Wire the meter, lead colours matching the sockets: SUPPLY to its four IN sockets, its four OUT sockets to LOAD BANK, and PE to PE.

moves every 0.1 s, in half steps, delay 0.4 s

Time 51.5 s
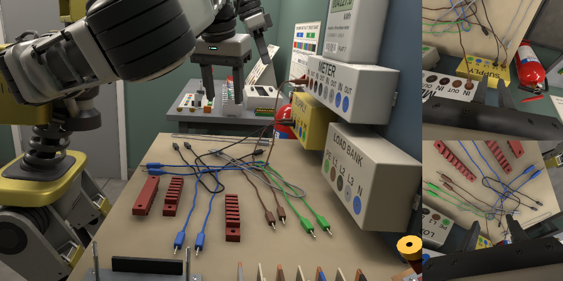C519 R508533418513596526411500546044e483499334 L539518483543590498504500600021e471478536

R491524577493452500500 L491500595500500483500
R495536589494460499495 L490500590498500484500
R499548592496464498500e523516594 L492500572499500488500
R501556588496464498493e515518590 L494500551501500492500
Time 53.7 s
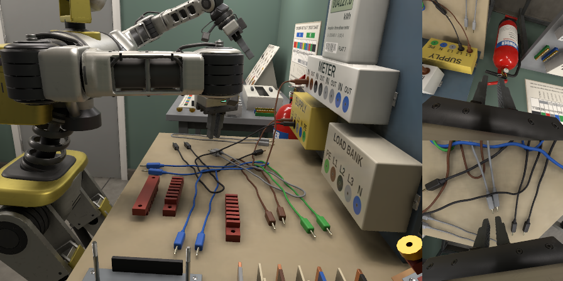C519 R505572472492599511417500444013e504516393 L534518524564577498504500600021e443499564

R500514500
hold
R500500500
R500500500500502500487
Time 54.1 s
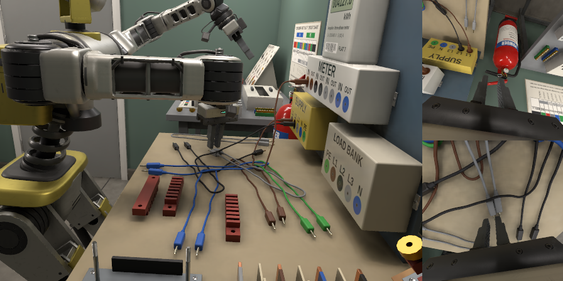C519 R505580472492599511416500446013e504520394 L534518524564577498504500600021e443500564

hold
hold
hold
hold
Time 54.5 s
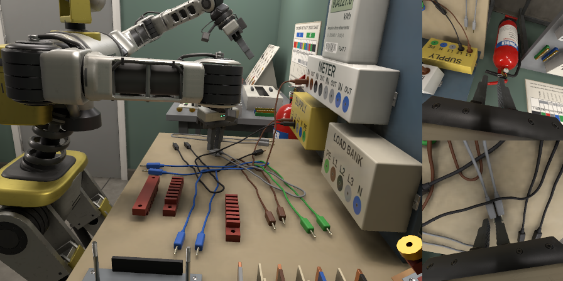C519 R505582472492599512416500446013e504521394 L534518524564577498504500600021e443500564

hold
R510496510500508500500
R517494520500516500500
R518494526500520500500
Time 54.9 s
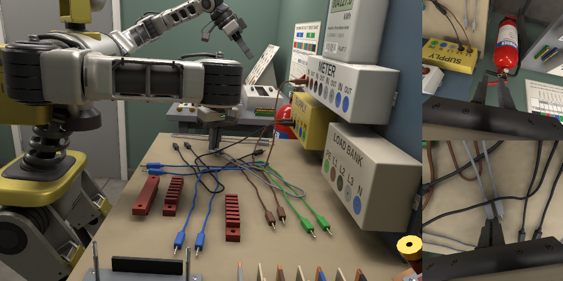C519 R505582472493599512415500447003e504521394 L534518524564577498504500600021e443500564

R517498524502524499500
R519498523502524499500
R519498523500524500500
R516502523500520500500
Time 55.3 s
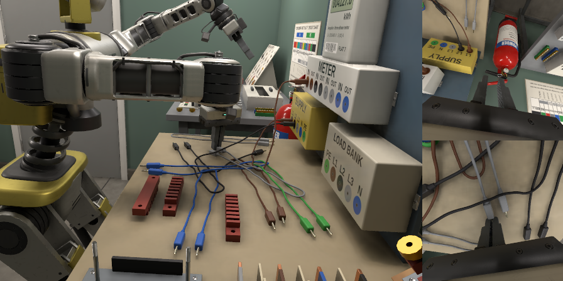C519 R507581475493599512411500454003e503521396 L534518524564577498504500600021e443500564

R513504518502516499500
R507504510
R502502503500502500514
hold
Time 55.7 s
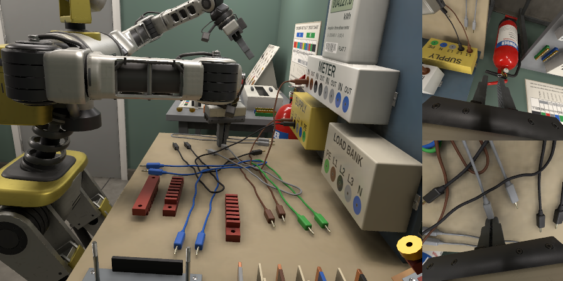C519 R511581480496599513404500471003e502521401 L534518524564577498504500600021e443500564

hold
hold
R502496499
R502478496
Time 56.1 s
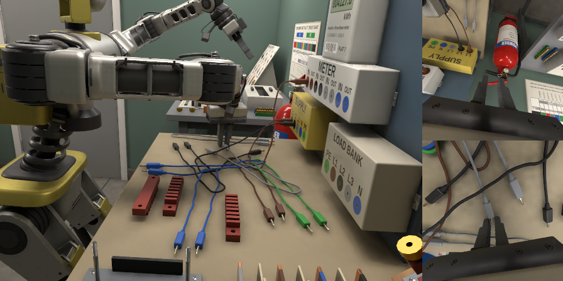C519 R513581482497599514403500476017e502521403 L534518524564577498504500600021e443500564

R501460494503500500500e505474487
R500468493512500504500
R500486493525500507500
R500496490533500509500 L500500500
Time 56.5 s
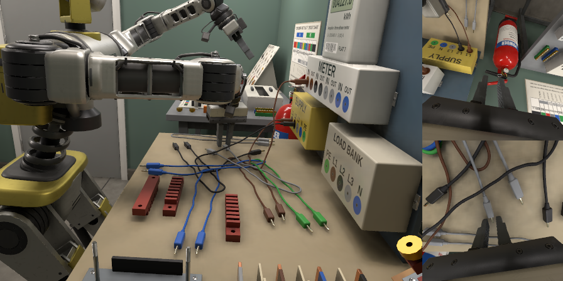C519 R513581482497599514403500476017e502521403 L534518524564577498504500600021e443500564

R501496487533500509500
R501494484532500507500
R502494486533500509500
R502496486533500509500
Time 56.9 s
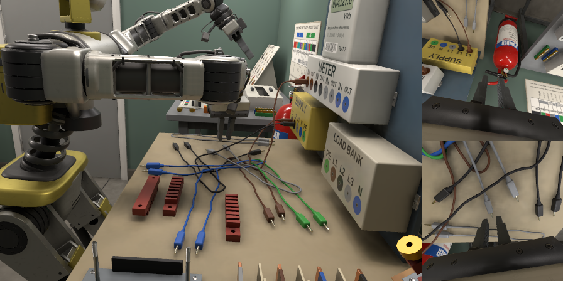C519 R513575480493596526403500476017e503519397 L534518524564577498504500600021e443500564

R501496487530500508500
R499496488523500505500
R501498492515500504500
R502498496510500503500
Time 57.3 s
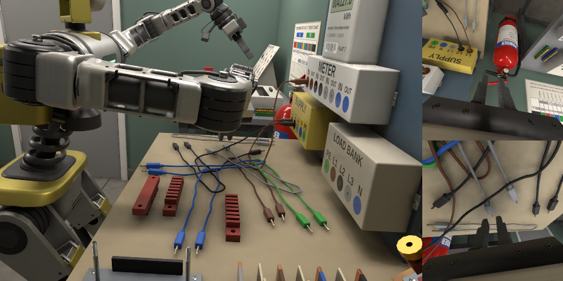C519 R513574477488586549403500476017e504527381 L534518524564577498504500600021e443500564

hold
hold
hold
R500500500492500499500
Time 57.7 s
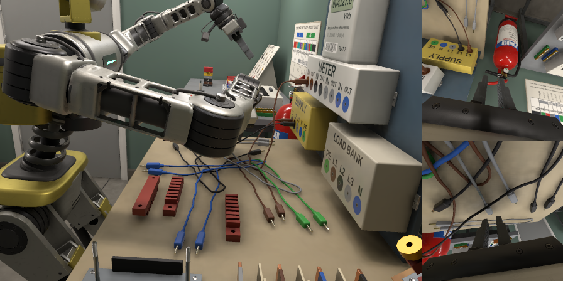C519 R514573475485577562403500476017e502534372 L534518524564577498504500600021e443500564

R504500499485500496500e509470520
R507500500482500496500
R506502498482500496505
R502508499488500496500
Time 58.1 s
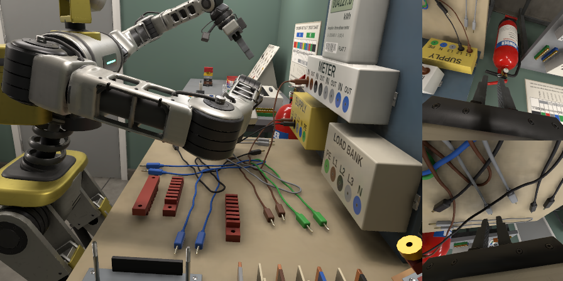C519 R514573475485577562403500476017e502535371 L534518524564577498504500600021e443500564

R500514500
R500522500
R500526500
R500524500
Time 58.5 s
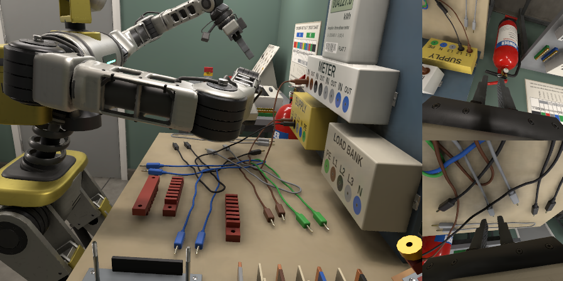C519 R515573474487584552403500476022e503529376 L534518524564577498504500600021e443500564

R500520500
hold
hold
R500500500
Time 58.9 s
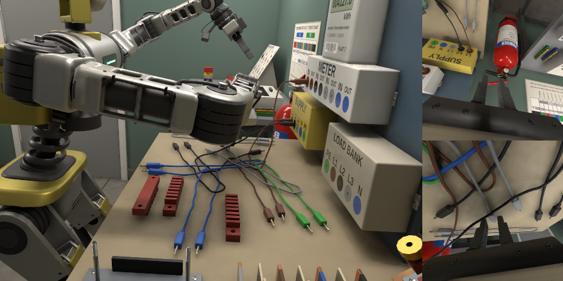C519 R515578474488585551403500476022e503531376 L534518524564577498504500600021e443500564

R500500500500500500479
hold
hold
hold
hold
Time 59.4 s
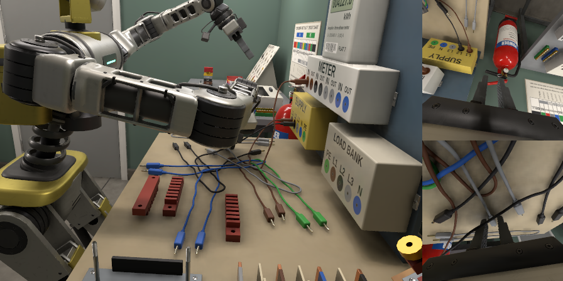C519 R515580474488585552403501476022e503532376 L534518524564577498504500600021e443500564

hold
R501474502500506500500
R502450503501516502500
R505448504503530500500
R506458505503544500500
R507462507503554500500e504458495
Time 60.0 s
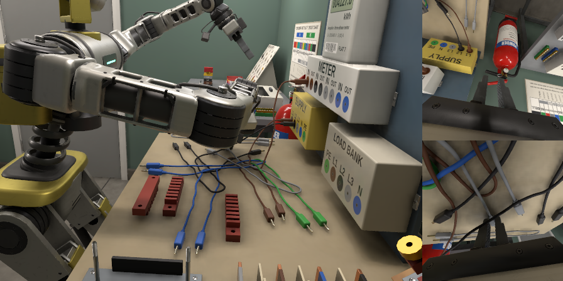C519 R515580474488585551403500476012e503532376 L534518524564577498504500600021e443500564

R509464509504558499500e503458498
R509460509504558499500
R507458507503558500500
R511462505503560500500
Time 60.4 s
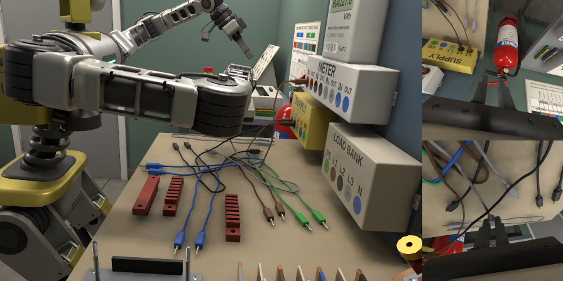C519 R516570475499584554400500497012e504527375 L534518524564577498504500600021e443500564

R514470502503560498500
R523474501503560498500
R532476500503560498500
R543484499503560498500
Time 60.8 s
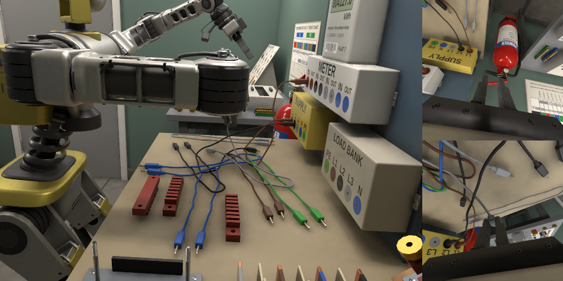C519 R518561477523583552408501539012e504518376 L534518524564577498504500600021e443500564

R554494496502560496500
R564500494502560496500e494490551
R571500494502558496500e493494552
R584502494502554496500e490500556
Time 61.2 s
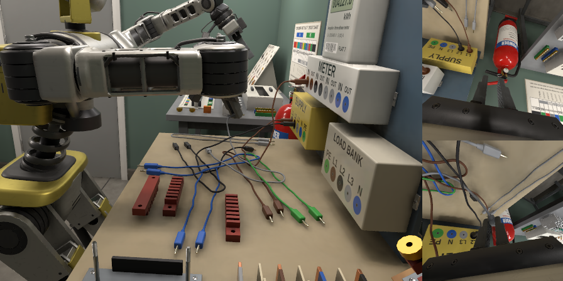C519 R522555477545581538434501575012e504513384 L534518524564577498504500600021e443500564

R592508491500548497500e489508557
R579514493500536497500e489510550
R557522497500522497500
R533530499500510497500
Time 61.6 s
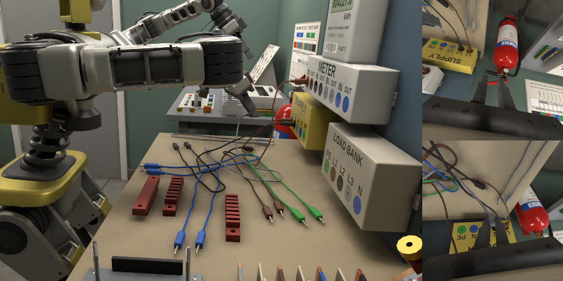C519 R536555476559579516474500597012e503511395 L534518524564577498504500600021e443499564

R516536498
R507524500500500500500
hold
hold
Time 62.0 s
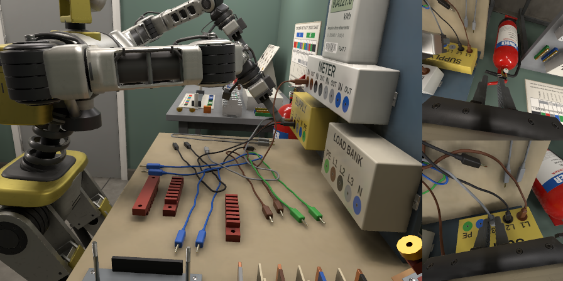C519 R553558475563578498502500600012e501513406 L534518524564577498504500600021e443500564

R498500501
hold
R503500500
R507500500
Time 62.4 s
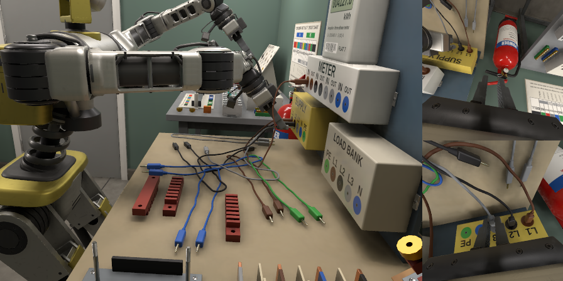C519 R555563475563578497504500600012e501516407 L534518524564577498504500600021e443500564

R511500502
R516500501
R523500498
R529500496
R536500499
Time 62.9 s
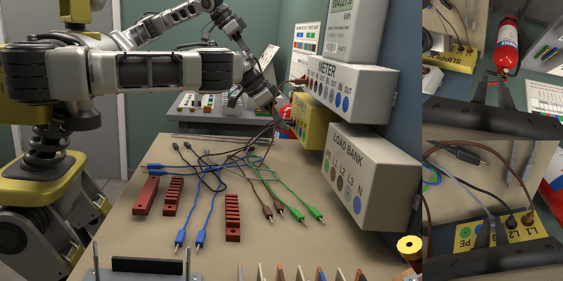C519 R556563475563578497503501600012e500517407 L534518524564577498504500600021e443500564

R532500500
R529500499
hold
hold
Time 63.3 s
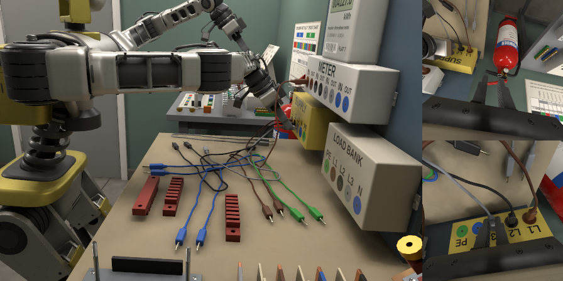C519 R560563475562578497504501600012e500517409 L534518524564577498504500600021e443500564

R510500500
R500500500
R498500501
R498500501
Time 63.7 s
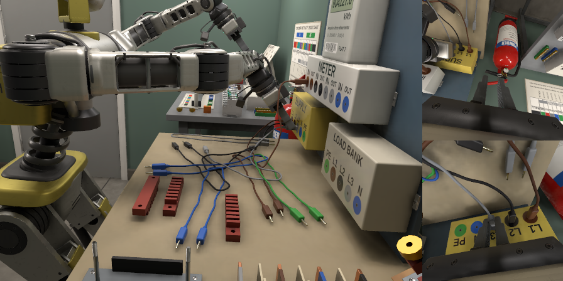C519 R562563475561579497504501600012e499517410 L534518524564577498504500600021e443500564

hold
R498500501500500500510
hold
hold
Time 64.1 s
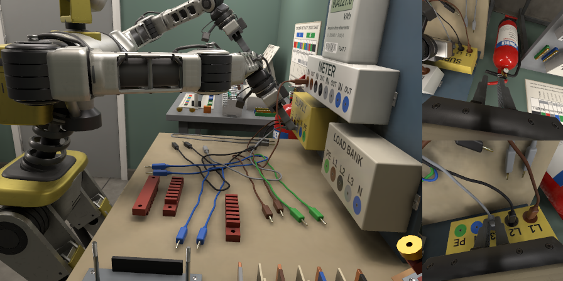C519 R562563474563578497504501600012e500517409 L534518524564577498504500600021e443500564

hold
R497496500
R483480500
R466464500e504470485
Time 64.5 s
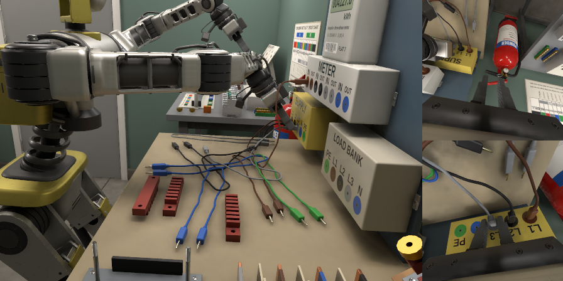C519 R561563475563578497504501600022e500518409 L534518524564577498504500600021e443500564

R445462502
R428470502
R410474505
R405470504500498500500
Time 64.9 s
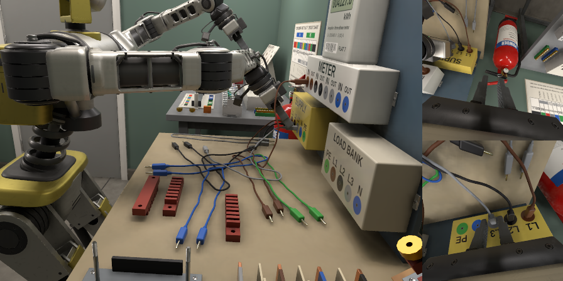C519 R560561475563578497504501600022e500517409 L534518524564577498504500600021e443500564

R426444503500492500500e499464488
R455416502500488500500
R473398500500484500500
R478400496500478500495
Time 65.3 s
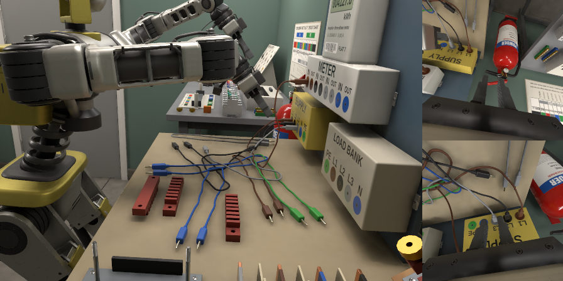C519 R542553475563578498503500600022e501511405 L534518524564577498504500600021e443500564

R468424493500464500500
R455450488500452500491
R443474482500442500500e510496427
R435490480500438500497
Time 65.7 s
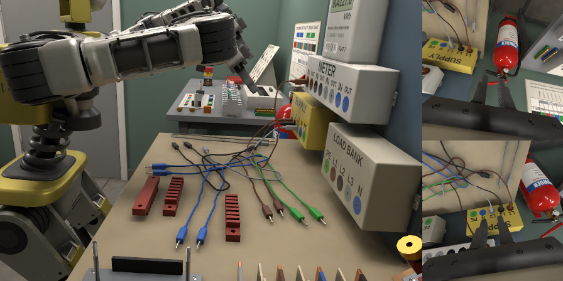C519 R532534476563577505492500600022e500502402 L534518524564577498504500600021e443499564

R426504479500438500500
R425520480500438500500
R435538485500436500500
R449554490500436500500
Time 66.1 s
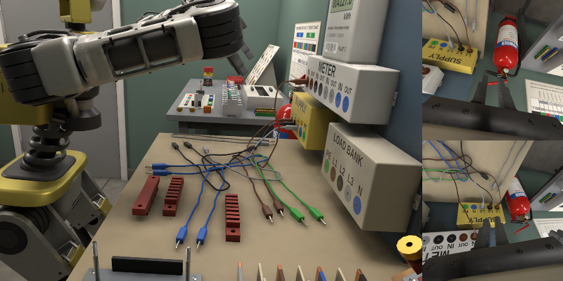C519 R521525472557577528456500590006e502498390 L534518524564577498504500600021e443500564

R463574497500438503500
R477592502500440503503
R486604505500444500503e491578467
R489608505502448499500e488574472
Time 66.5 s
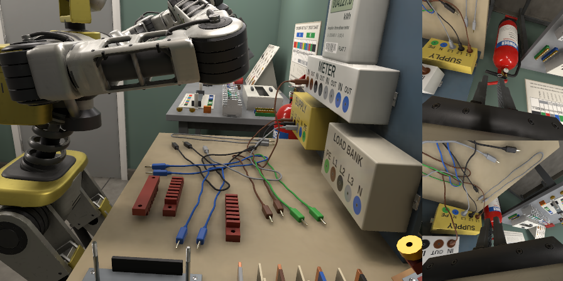C519 R506530468539577551419501559006e503506375 L534518524564577498504500600021e443500564

R489608505500448500500e487568482
R491604504500450500500e487562492
R495584503502460499500
R496560501502472499503
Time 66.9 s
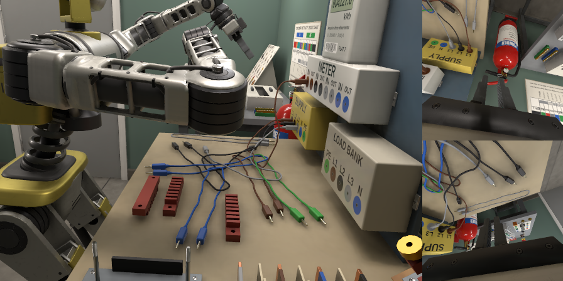C519 R502550469513577563402500520008e502523365 L534518524564577498504500600021e443499564

R496532501500484500503
R498510501499494498497
R500500500499500498500
hold
